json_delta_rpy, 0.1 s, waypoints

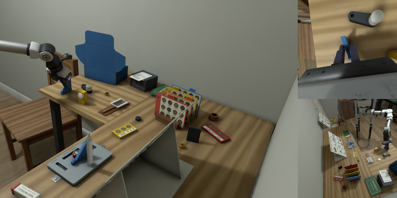R 745 380 45, 35 28 -89, 62 -79 0, 17. Base. Camera 598 -798 606, 42 77 -48, 89 -44 9

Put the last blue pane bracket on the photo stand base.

{"arm": {"position": {"x": -1.0, "y": -0.1, "z": 1.0}, "rotation": {"roll": 0.0, "pitch": 0.4, "yaw": -0.5}, "grip": 0.00}, "base": {"forward": -0.1, "left": -0.3, "turn_left": 0.0}}
